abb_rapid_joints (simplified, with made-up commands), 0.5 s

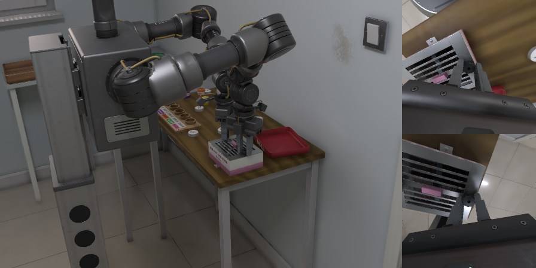R joints 105 1 -125 107 -53 5 -20, 444 -50 856, 0 0 -100, 55 -83 0, 24. L joints 94 12 -109 113 -72 -3 156, 431 91 857, 0 0 -100, 55 84 0, 23. Torso joints 715. Base. Camera -133 -1324 1592, 29 86 -43, 94 -34 -5
T_ROB_R: MoveAbsJ [104.8,0.7,-125.1,107.3,-52.8,4.7,-20.1], v10, fine, tool0;
T_ROB_R: g_MoveTo 23.6;
T_ROB_L: MoveAbsJ [94.2,12.1,-109.3,112.6,-71.6,-2.8,156.2], v10, fine, tool0;
T_ROB_L: g_MoveTo 23.3;
Set_torso [714.7];
Set_base [0.0,0.0,0.0];

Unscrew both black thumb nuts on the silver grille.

T_ROB_R: MoveAbsJ [106.0,0.0,-126.6,107.5,-51.0,5.4,-31.6], v20, fine, tool0;
T_ROB_R: g_MoveTo 20.5;
T_ROB_L: MoveAbsJ [93.8,12.3,-108.1,112.5,-72.7,-2.5,168.4], v10, fine, tool0;
T_ROB_L: g_MoveTo 20.2;
Set_torso [712.4];
Set_base [0.2,0.0,0.0];
